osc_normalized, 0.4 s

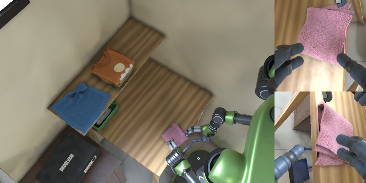R 259 -54 841, 55 61 -57, 72 0 70, 50, tips 0 -34 146, 12 33 147, -12 33 146. L 307 50 872, 48 -51 -71, -83 0 -56, 50, tips 0 34 145, 12 -33 146, -12 -33 146. Base. Camera 183 499 2493, 28 -34 -90, -81 -58 -4

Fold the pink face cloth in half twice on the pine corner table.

[0.013, 0.051, 0.000, 0.030, -0.040, 0.031, 0.20, 0.000, 0.000, 0.000, 0.000, 0.000, 0.000, 0.000, 0.000, 0.000, 0.304, -0.017, -0.020, -0.013, 0.102, -0.003, 0.20, 0.000, 0.000, 0.000, 0.000, 0.000, 0.000, 0.000, 0.000, 0.000, 0.000, 0.000, 0.000]
